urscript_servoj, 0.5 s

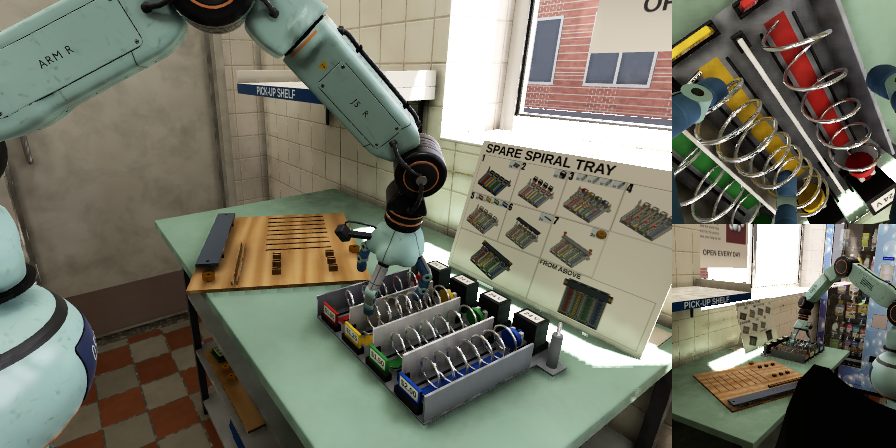R joints 21 51 81 23 51 -63, 550 -141 77, 2 29 -96, 89 43 14, 108, tips 0 -53 147, 61 35 147, -53 34 148. Torso joints 313. Base. Camera 117 -648 451, 51 78 -35, 83 -55 0
servoj([0.3654, 0.8890, 1.4144, 0.4004, 0.8920, -1.1031])
rq_move(61)
set_thumb([0.000, -0.053, 0.147])
set_index([0.061, 0.035, 0.147])
set_middle([-0.053, 0.034, 0.148])
set_torso([0.313])
set_base([0.000, 0.000, 0.0000])

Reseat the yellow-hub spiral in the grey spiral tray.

servoj([0.3186, 0.8220, 1.4754, 0.2946, 0.8271, -0.9789])
rq_move(89)
set_thumb([0.000, -0.044, 0.147])
set_middle([-0.044, 0.024, 0.148])
